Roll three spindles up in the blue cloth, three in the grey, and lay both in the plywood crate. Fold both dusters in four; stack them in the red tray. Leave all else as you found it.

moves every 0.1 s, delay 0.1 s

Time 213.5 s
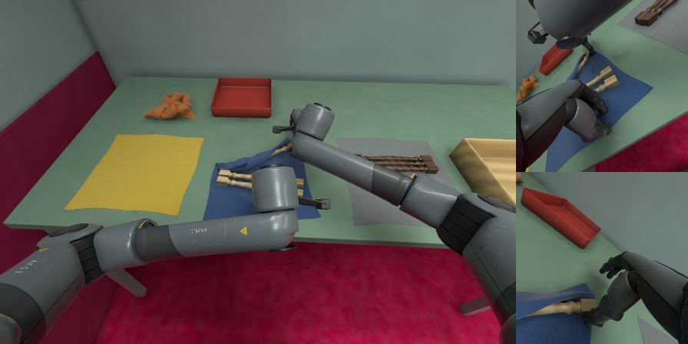C549 R531626401501597523505476597083t517497624i528596625m506597625r483597621e586584294 L512629329499599489495489401020t517471624i525435624m506435624r486434621e424598289 E500549

R497500505
hold
R500500502
hold
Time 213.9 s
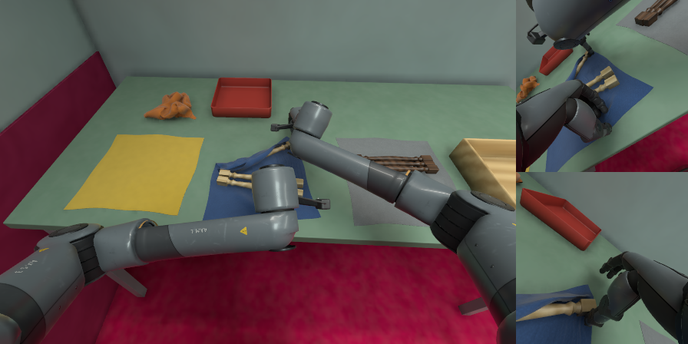C549 R530626402501597523505477597083t517497624i528596625m506597625r483597621e585584295 L512629329500599489495489401020t517471624i525435625m506435625r486434621e424598289 E500549

hold
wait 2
R500499499t500505500i500495500m500494500r500495500 L498500500
R500497498499499500500t500511500i499489500m500489500r501490500 L496499501i500496501
R501494496498496500500t500511500i499489500m500488500r501489500 L493496501
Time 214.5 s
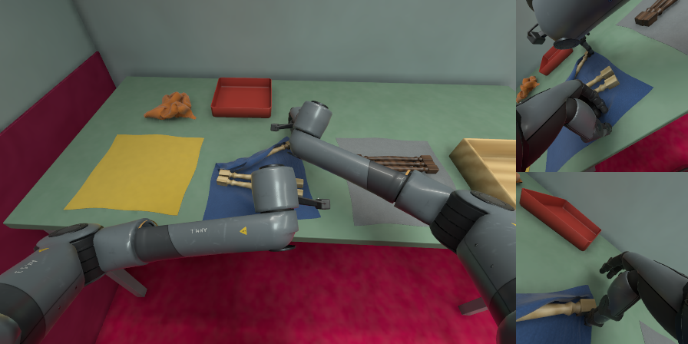C549 R530625402501597524505476597081t517498624i528595625m506596625r483596621e584584295 L512629329499599489495489401020t517471624i525435625m506435625r486434621e424598288 E500549

R500492495498494500500t500511500i499489500m500488500r501489500 L489494501i500499500
R498491494497493500500t500510500i499489500m500488500r501489500 L485493502i500502499
R497492493496491500500t500510500i499489500m500488500r501488500 L482494502i500503499
R496494494495489499500t500509500i500495500m500495500r501493500 L480496503
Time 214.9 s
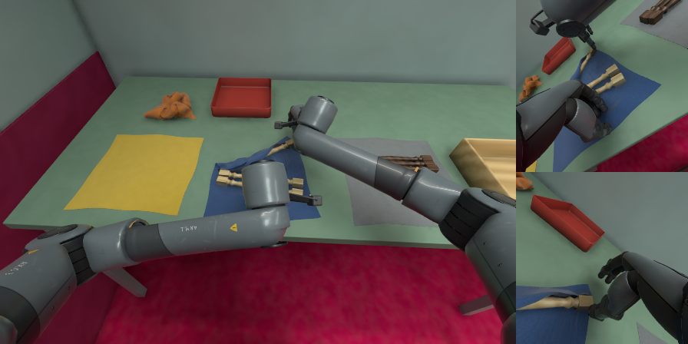C549 R530622400499598520497480598051t517512624i527580625m506580625r484581621e587582295 L507627330499599489495489401021t517471624i525433625m506435625r486434621e420597287 E500549

R496497495494488499500t500508500i500495500m500496500r500494500 L481497502
R497498495494488499500t500504499i500495499m500497499 L482498502
R498500495495488499500t500500499i500497500m500498500 L482500502e483494494
R498501495495488499500t500502500i500498500 L482501502
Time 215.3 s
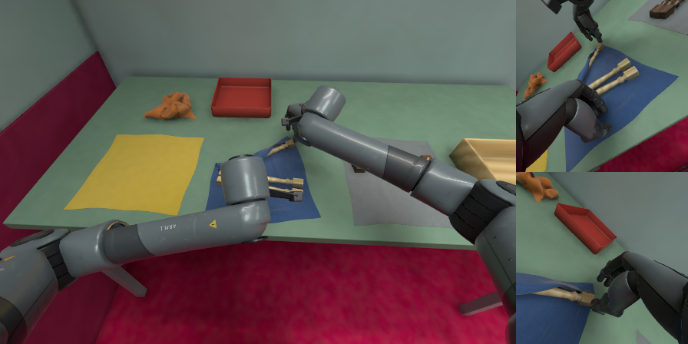C549 R528621397498599512480488597034t517522624i526572625m506572624r485572621e590578296 L499626331499599489495489401020t517471623i525435625m506435625r486434621e413596284 E500549

R498502496495489499500t501511498i500495499m500498499 L482501502
R497503496496489499500t500501500i500499500m500499500 L483502501
R498505496496490499500i500502500e500491504 L483502501
R499505497496492499500m500501501e499493503 L484503501501500500500
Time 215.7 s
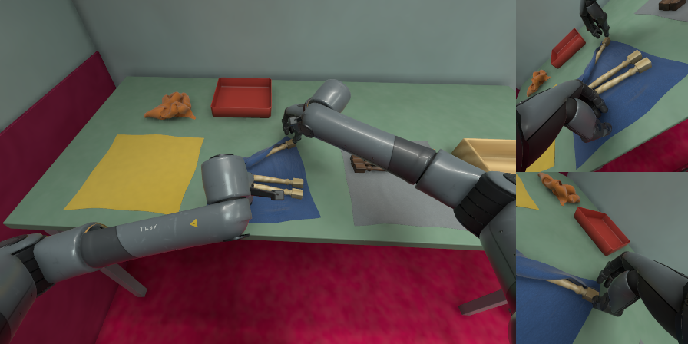C549 R527622395498600505463495593025t517527622i525568624m506570624r485571621e590575297 L491626331500599489495489401020t517471623i525435625m506435625r486434621e406594281 E500549

R499505498497494499500t500498501 L486504501
R499505498498496499500 L490503501
R500504499 L494502500
R500502500500499500500 L497501500
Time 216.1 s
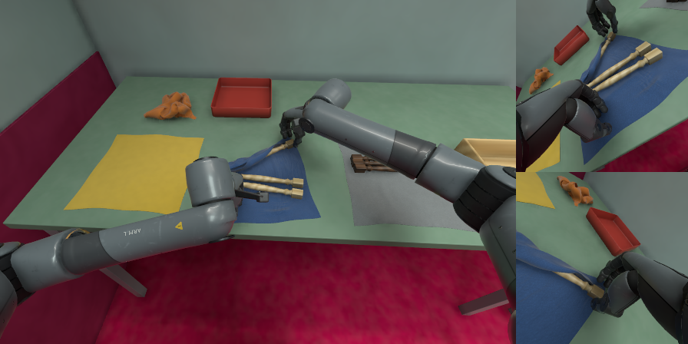C549 R527624394500600500454500589032t517523624i526571624m506571625r485571621e589573298 L485628332500599490495490401020t517471623i525435625m506435625r486434621e401593277 E500549

hold
hold
hold
L500502500
L500504500
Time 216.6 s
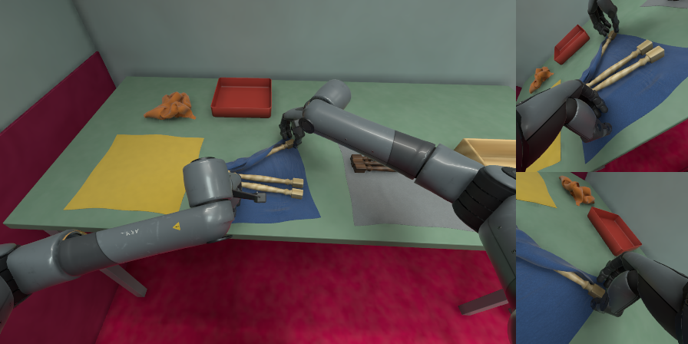C549 R527625394500600500453500588032t517523624i526571624m506571625r485571621e589573298 L485628332500599490495490401020t517471623i525435625m506435625r486434621e400593276 E500549

L500504499
L500504499
L500504500
hold
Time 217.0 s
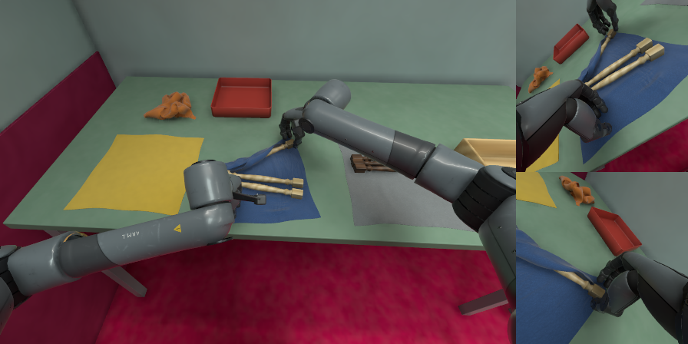C549 R527625394500600500453500588032t517523624i526571624m506571625r485571621e589573298 L485630332500599490495490401020t517471623i525435624m506435625r486434621e400594276 E500549

L500503499
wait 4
L500502499i500498501
R500501502
R500503503
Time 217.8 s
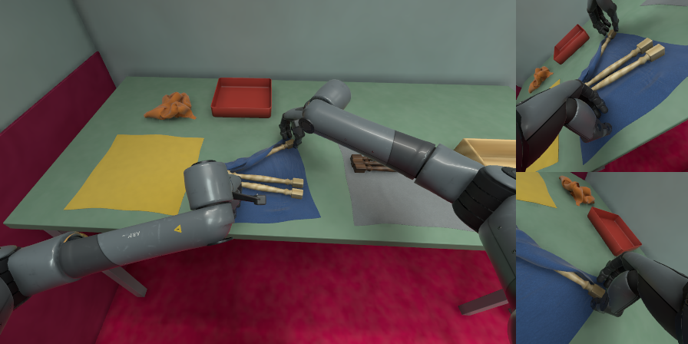C549 R527625394500600500453500588032t517523624i526571624m506571625r485571621e589573298 L485630332500600490495490401020t517471624i525436624m506435624r486434621e400594276 E500549

R500504502
R500504501 L500503499
R500504500
R500504500 L500502499
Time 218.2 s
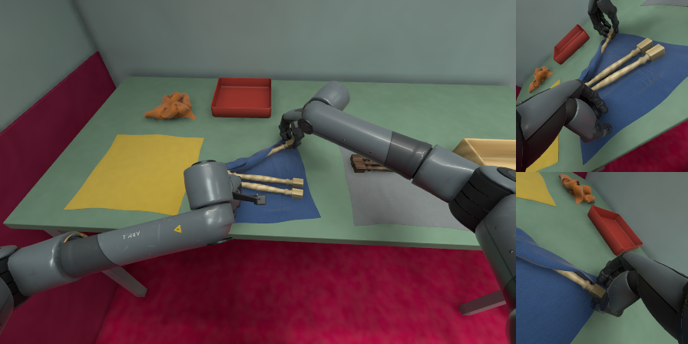C549 R527626395500600500453500588032t517523624i526571624m506571625r485571621e588574299 L485630332500600490495490401020t517471624i525436625m506435624r486434621e400594276 E500549

R500504500
R500503500 Li500498501
hold
Li500497501
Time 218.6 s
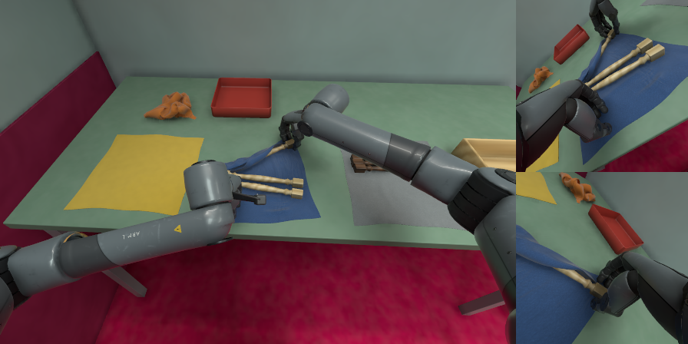C549 R527628395500600500453500588032t517523624i526571624m506571625r485571621e588574298 L485629332500600490495490401020t517471624i525436625m506435624r486434621e400594276 E500549

hold
Li500497500
Rt500506500i500496500m500495500r501494500
hold
Rt500506500i500496500m500494500r501494500
Rt500505500i500496500m500494500r501494500
Rt500505500i500496500m500494500r501494500
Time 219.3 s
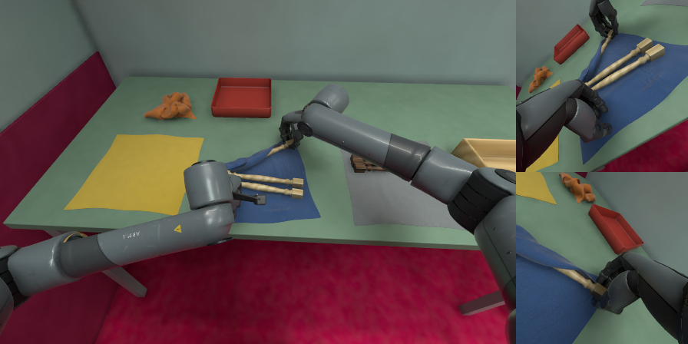C549 R527628395500600500453500588022t517528624i525567624m506566625r486565621e588574298 L485630332500600490495490401020t517471624i525435624m506435624r486434621e400594276 E500549

Rt500500499i500496500m500499499r501494499
Rt500500499i500496500m500500499r501494499
Ri500498500r501494500
Rt501511498i500497499m500496499r500499500
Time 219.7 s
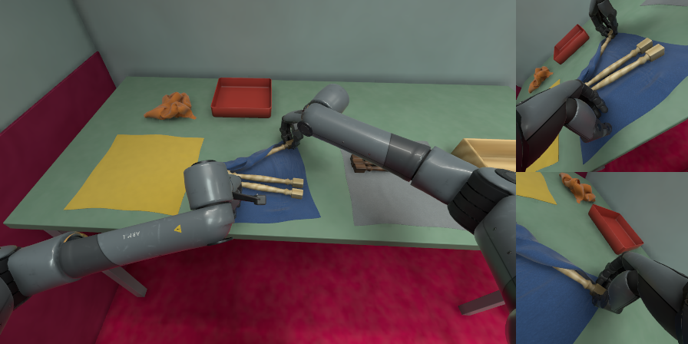C549 R527628395500600500453500588018t517529624i525563625m506564625r486558621e588574298 L485630332500600490495490401020t517471624i525435624m506435624r486434621e400594276 E500549

Rt502519495i499492497m500494498
Rt502525491i499488495m500492497r500502500
Ri499488496
Rt503523492
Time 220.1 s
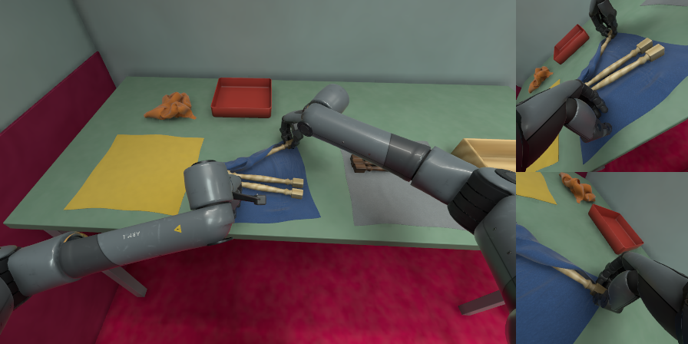C549 R527628395500600500453500588015t517532623i525563624m506563625r487557621e588574298 L485630332500600490495490401020t517471624i525435624m506435624r486434621e400594276 E500549

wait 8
Li500497501
hold
hold
hold
R500499501
R500497501500501500500 Li500498501
R500495501500502500500
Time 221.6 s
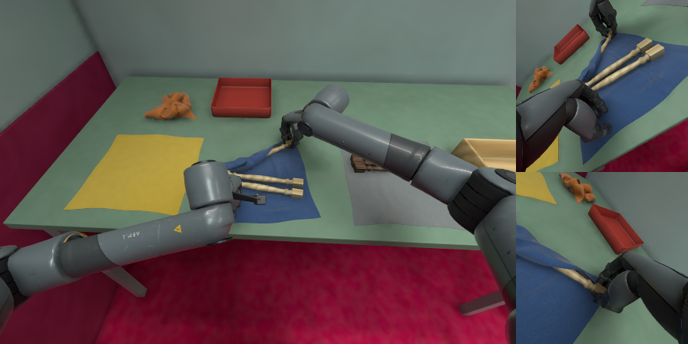C549 R527628395500600500453500588014t516533623i525563625m506564625r487557621e588574298 L485629332500600490495490401020t517471624i525435625m506435624r486434621e400594276 E500549

R499495501500502500500
R499495501500502500500 L500503499
R499495502500503500500
R500495502500504500500
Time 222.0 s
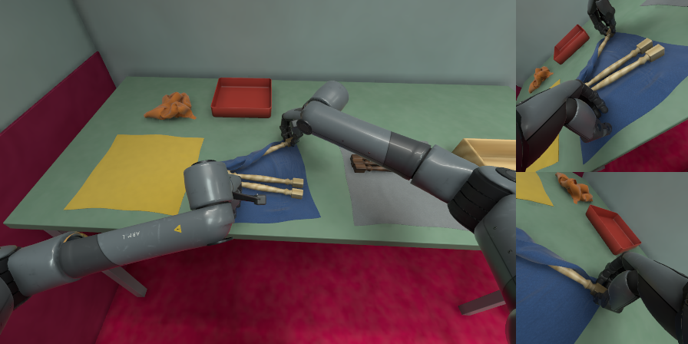C549 R526626395500600500455500590014t516533623i525563625m506564625r487557621e588574299 L485629332500600490495490401020t517471624i525435625m506435624r486434621e400594276 E500549

R499496502500504500500 Li500497500
R499497502500504500500
R499498502499504500500 L500502500
R499498501499505500500 L500502500
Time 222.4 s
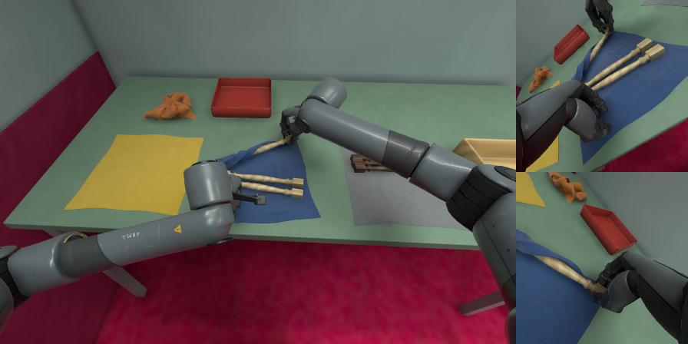C549 R526624396500600500461500592014t516533623i525563625m506564625r487557621e587573299 L485629332500600490495490401020t517471624i525435625m506435624r486434621e400594276 E500549

R499498501500505500500
R499499501500504500500
R500499502500504500500
R500499502500505500500
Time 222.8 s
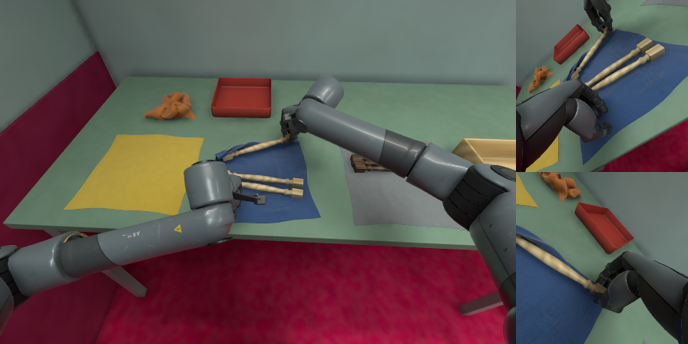C549 R526623396500600500467500595014t516533623i525563625m506564625r487557621e586574300 L485630332500600490495490401020t517471624i525435624m506435624r486434621e400594276 E500549

R500500502500505500500 L500503499
R499500502500504500500
R499500501500504500500 L500502499
R499500501500504500500
